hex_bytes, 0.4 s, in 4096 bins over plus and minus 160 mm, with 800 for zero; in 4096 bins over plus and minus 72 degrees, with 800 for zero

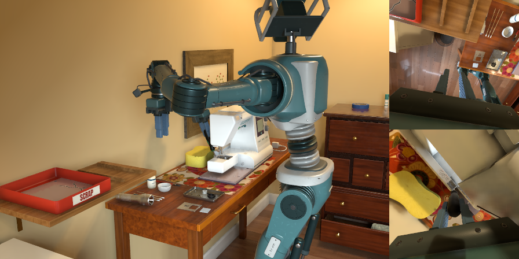R 56 435 1914, 33 94 -1, 53 -19 -82, 25. L -112 287 1286, 0 100 1, 48 0 88, 24. Base. Camera 1382, 0 21 98, 100 2 0

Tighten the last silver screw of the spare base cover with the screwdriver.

7F27F48027FB8032B3FF5800800800800800800C65800800800
